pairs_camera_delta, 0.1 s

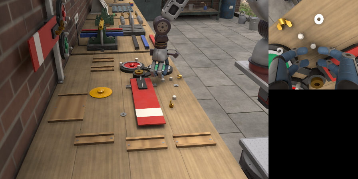R 127 -67 1183, 1 88 47, -42 43 -80, 24, tips 18 -20 130, 18 20 131, -18 20 131, -18 -20 131. Base. Camera 522, -1 -88 -47

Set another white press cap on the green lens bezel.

position x=+0 y=+4 z=+2 rotation rx=+0.0 ry=+0.1 rz=+0.0 grip=+1 thumb thumb_x=+0 thumb_y=+0 thumb_z=+0 index index_x=+0 index_y=+1 index_z=+0 middle middle_x=+0 middle_y=+1 middle_z=+0 ring ring_x=+0 ring_y=-1 ring_z=+0 | base forward=+0 left=+0 turn_left=+0.0
